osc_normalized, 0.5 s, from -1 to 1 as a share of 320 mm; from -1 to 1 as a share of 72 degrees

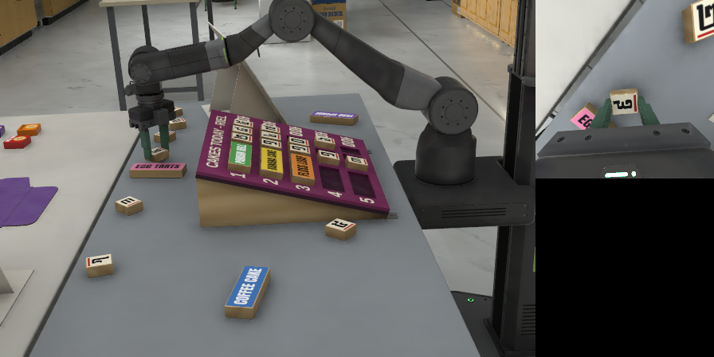R 779 -39 832, 0 0 -100, -67 -74 0, 45. Base. Camera 461 1640 1424, 2 -93 -38, -100 0 -5

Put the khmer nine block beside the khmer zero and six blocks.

[-0.072, 0.017, 0.335, 0.005, -0.036, -0.119, 0.38, 0.000, 0.000, 0.000]
